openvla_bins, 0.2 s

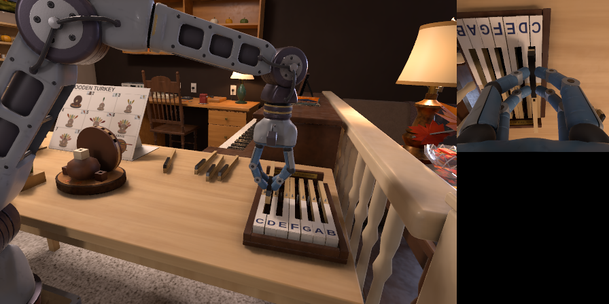R 98 67 581, -4 95 32, -97 -12 22, 6, tips 18 -11 147, 18 10 146, -18 11 146, -18 -10 146. Camera 344, 3 -95 -31

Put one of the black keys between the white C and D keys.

128 130 129 128 129 128 0 128 128 128 128 128 128 128 128 128 128 128 128
